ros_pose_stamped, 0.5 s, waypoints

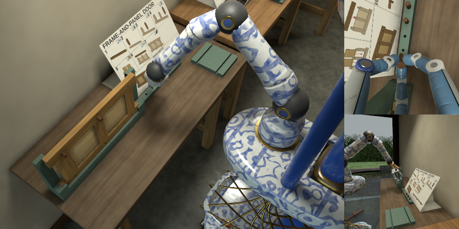R 613 12 146, 40 -42 -82, -80 28 -53, 8, tips 0 -12 145, 10 5 146, -10 6 146. Base. Camera -23 717 1242, 35 -45 -82, -79 -62 0
pose: {position: {x: 0.6128, y: 0.0120, z: 0.1456}, orientation: {x: -0.521, y: 0.799, z: -0.297, w: 0.056}}
gripper: {position: 0.0076}
thumb: {thumb_x: 0.0000, thumb_y: -0.0123, thumb_z: 0.1455}
index: {index_x: 0.0096, index_y: 0.0051, index_z: 0.1457}
middle: {middle_x: -0.0105, middle_y: 0.0063, middle_z: 0.1457}
base: {forward: 0.0000, left: 0.0000, turn_left: 0.000}

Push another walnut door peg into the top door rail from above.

pose: {position: {x: 0.5692, y: 0.0755, z: 0.1922}, orientation: {x: -0.637, y: 0.596, z: -0.477, w: 0.107}}
gripper: {position: 0.0098}
thumb: {thumb_x: 0.0000, thumb_y: 0.0067, thumb_z: 0.1340}
index: {index_x: -0.0145, index_y: -0.0084, index_z: 0.1275}
middle: {middle_x: 0.0125, middle_y: -0.0097, middle_z: 0.1287}
base: {forward: 0.0000, left: -0.0001, turn_left: 0.000}
